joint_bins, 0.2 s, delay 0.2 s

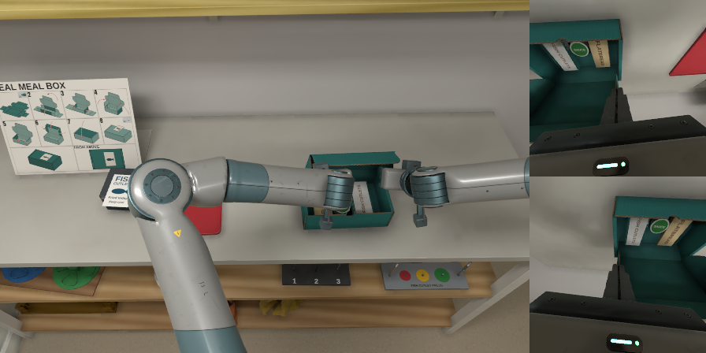R joints 130 24 -125 118 -113 61 105, 679 -111 173, 69 -2 -72, 6 100 3, 2. L joints 121 26 -113 118 -114 75 105, 673 103 173, 69 6 -72, -13 99 -4, 2. Torso joints 611. Base. Camera 65 218 972, 61 1 -80, 0 -100 -1

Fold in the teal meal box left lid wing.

113 127 124 145 84 157 149 0 119 124 117 145 88 149 150 0 128 128 128 128
